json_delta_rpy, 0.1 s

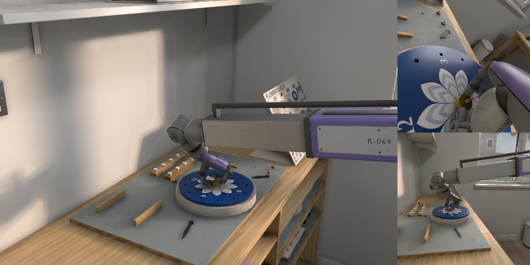R 717 -102 55, 1 -1 -100, -74 -67 0, 2, tips 17 31 104, 18 64 105, 7 32 71, -8 28 65, -17 31 57. Base. Camera 139 887 650, 51 -79 -34, -84 -55 1

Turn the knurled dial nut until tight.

{"arm": {"position": {"x": -0.4, "y": 0.2, "z": 0.0}, "grip": 0.00}}
